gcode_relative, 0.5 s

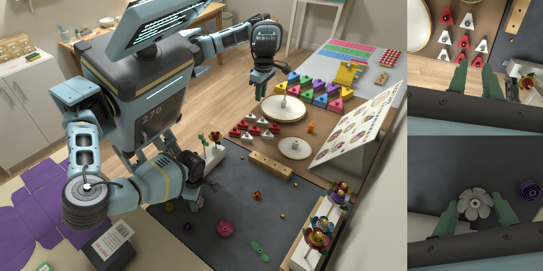R 387 -139 36, 1 0 -100, 44 -90 1, 55. L 376 292 249, 0 1 -100, 0 -100 -1, 24. Base. Camera 760 -457 819, -51 53 -68, 76 64 -7

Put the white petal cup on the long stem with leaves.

T1 G91 G1 X10.2 Y42.4 Z88.9 A0.2 B0.0 C-6.1 S53.0
